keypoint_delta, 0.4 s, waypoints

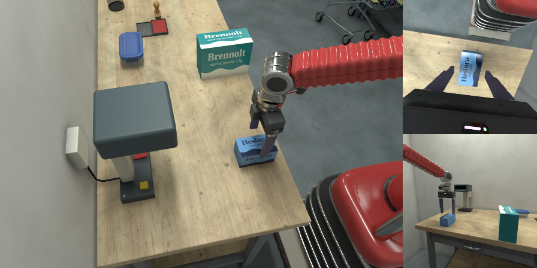R 178 737 500, 0 100 0, 20 0 -98, 95. Camera 837, 0 82 58, 100 0 0

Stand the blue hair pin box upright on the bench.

R497560498501500497499500505
